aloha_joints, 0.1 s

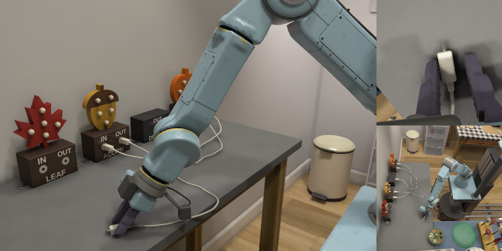R joints -31 43 15 109 -20 -6 2, 487 420 815, 30 50 -81, 86 -51 1, 25. Torso joints 447. Camera 36 787 1222, 58 -74 -34, -78 -62 0
[-0.534, 0.746, 0.258, 1.901, -0.347, -0.096, 0.034, 0.34, 0.447]

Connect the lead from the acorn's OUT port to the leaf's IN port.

[-0.534, 0.746, 0.259, 1.901, -0.347, -0.096, 0.034, 0.00, 0.447]
